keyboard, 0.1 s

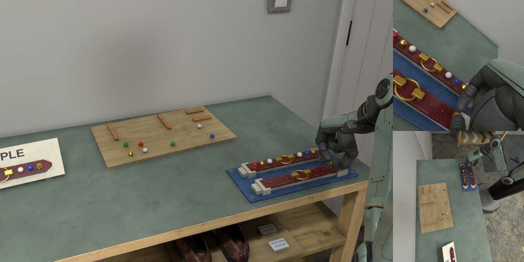R 331 512 774, 0 100 0, -33 0 94, 0, tips 22 42 129, 24 68 131, 8 52 84, -13 50 74. Base. Camera 1393, 0 48 88, 100 1 0

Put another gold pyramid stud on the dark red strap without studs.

> f2
